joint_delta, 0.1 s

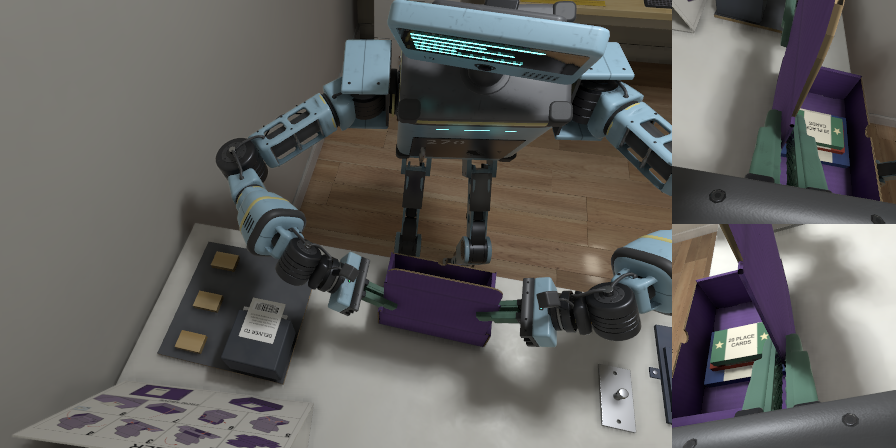R joints 103 59 -71 100 -52 53 -56, 543 -167 949, 12 86 -49, 99 -14 -1, 5. L joints 126 31 -95 80 -31 55 -69, 570 7 992, -14 -85 -50, -99 16 0, 7. Torso joints 348. Base. Camera 924 -173 1812, -54 -12 -83, -11 99 -7

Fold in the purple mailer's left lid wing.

R500502498504494491509495 L501501499504499492505494 B500500500
